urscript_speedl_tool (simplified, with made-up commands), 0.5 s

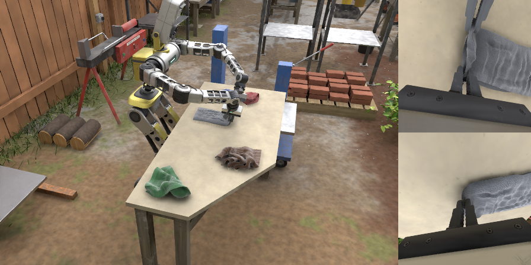R 199 998 1621, 2 92 40, -96 -9 26, 6. L 225 999 1717, -21 90 -38, -95 -9 30, 9. Base. Camera 1803, 1 56 83, 100 -1 0

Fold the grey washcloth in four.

right: speedl(in_tool([-0.029, 0.075, -0.056, 0.13, -0.01, -0.03]), a=5)
right: rq_move(243)
left: speedl(in_tool([0.024, 0.075, -0.058, 0.13, 0.00, 0.02]), a=5)
left: rq_move(243)
set_base([0.000, 0.000, 0.000])
